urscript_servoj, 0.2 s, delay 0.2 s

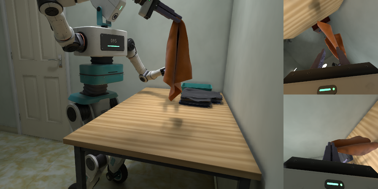R joints 124 44 -100 93 115 -38 -89, 597 -51 1266, 58 69 -43, -28 -33 -90, 3. L joints 4 38 -5 115 111 -44 95, 486 120 1018, 49 -87 3, 80 46 38, 48. Torso joints 345. Base. Camera 997 -857 1120, -58 79 -22, 80 59 2
servoj([2.1723, 0.7636, -1.7369, 1.6293, 2.0015, -0.6700, -1.5496]) # right
rq_move(249) # right
servoj([0.0631, 0.6555, -0.0847, 2.0008, 1.9421, -0.7727, 1.6559]) # left
rq_move(159) # left
set_torso([0.345])
set_base([0.000, 0.000, 0.0000])

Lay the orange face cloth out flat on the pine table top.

servoj([2.0817, 0.7712, -1.6348, 1.5554, 2.1741, -0.7515, -1.8193]) # right
rq_move(254) # right
servoj([0.0295, 0.5880, -0.1060, 1.9968, 1.9667, -0.7449, 1.6530]) # left
set_base([0.000, 0.000, -0.0002])
